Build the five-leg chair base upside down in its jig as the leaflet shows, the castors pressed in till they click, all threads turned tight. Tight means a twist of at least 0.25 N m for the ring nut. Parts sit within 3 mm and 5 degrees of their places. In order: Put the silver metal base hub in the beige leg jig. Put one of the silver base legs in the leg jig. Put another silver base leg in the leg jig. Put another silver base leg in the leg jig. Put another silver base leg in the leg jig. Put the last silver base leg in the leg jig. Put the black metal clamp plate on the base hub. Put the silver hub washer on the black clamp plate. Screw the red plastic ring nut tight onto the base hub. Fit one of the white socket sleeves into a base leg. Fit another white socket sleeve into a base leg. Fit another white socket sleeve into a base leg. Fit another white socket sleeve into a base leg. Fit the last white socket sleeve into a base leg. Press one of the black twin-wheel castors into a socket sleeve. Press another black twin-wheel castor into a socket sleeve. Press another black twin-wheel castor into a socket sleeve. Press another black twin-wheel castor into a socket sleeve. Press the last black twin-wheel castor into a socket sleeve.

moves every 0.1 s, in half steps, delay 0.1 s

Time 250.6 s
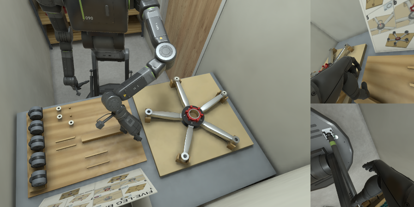C557 R393824490549554568431572492096t515488623i521606624m504606625r488607622l472604602e383713501 L497721342500600501414500551023t517480606i517427608m507457574r490460566l479460559e529654409

hold
hold
L504500502
hold
hold
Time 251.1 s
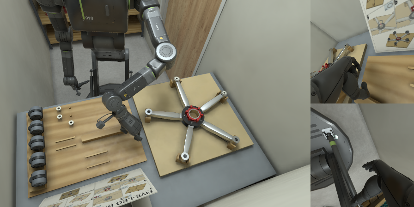C557 R393824490549554568431572492096t515488623i521606624m504606625r488607622l472604602e383713501 L497721342500600500414500551023t517480606i517427608m507457574r490460566l479460559e530654409

hold
hold
B499502494
B496505484
B493508472
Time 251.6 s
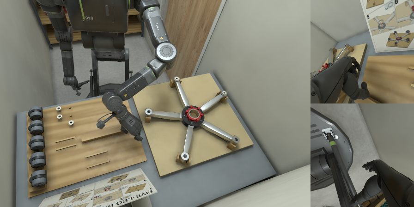C557 R393824491550554568431572493096t515488623i521606624m504606625r488607622l472604602e384713503 L496721342500600500414500551023t517480606i517427608m507457574r490460566l479460559e529654408

B491511462
B489515451
B488518443
B486520435
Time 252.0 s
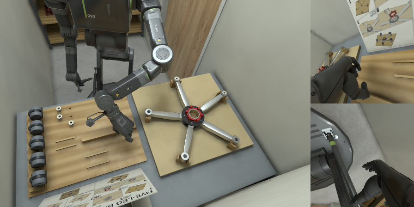C557 R399824500557554562431572500096t515488623i521606624m504606625r488607622l472604602e390713512 L485721341500600500420500560023t517480606i517427608m507457574r490460566l479460559e526654404

B485521429
B484522425
B484524421
B483525420
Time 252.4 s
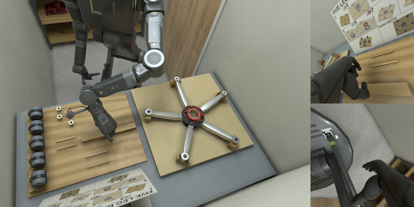C557 R414824519570554547433572517096t515488623i521606624m504606625r488607622l472604602e412713535 L461721344500600500436500577023t517480606i517427608m507457574r490460566l479460559e513654394

B483524422
B484523425
B485522427
B486520432
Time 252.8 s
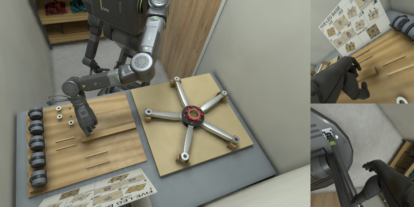C557 R434824532579554530439572532096t515488623i521606624m504606625r488607622l472604602e434713548 L439721351500600500456500590023t517480606i517427608m507457574r490460566l479460559e501654388

B487518441
B489515450
B491512459
B493509469
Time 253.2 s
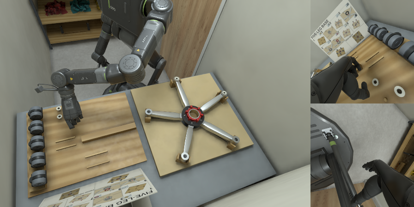C557 R449824539583554516445572542096t515488623i521606624m504606625r488607622l472604602e451713555 L424721360500600500472500596023t517480606i517427608m507457574r490460566l479460559e492654386

B496506481
hold
hold
hold
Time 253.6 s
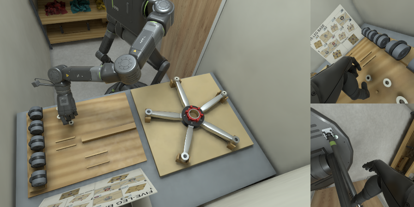C557 R454824541583554512447572544096t515488623i521606624m504606625r488607622l472604602e455713555 L420721363500600500477500597023t517480606i517427608m507457574r490460566l479460559e490654386

hold
hold
hold
L512494497500498500500
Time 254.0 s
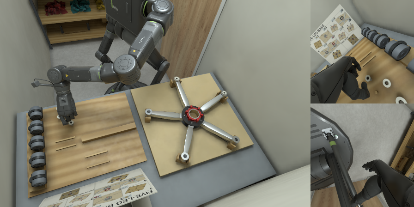C557 R453824541583554512447572544096t515488623i521606624m504606625r488607622l472604602e455713555 L419721363500600500476500597023t517480606i517427608m507457574r490460566l479460559e490654386

L520492494500496500500
L516498494
L506508496
L500510500
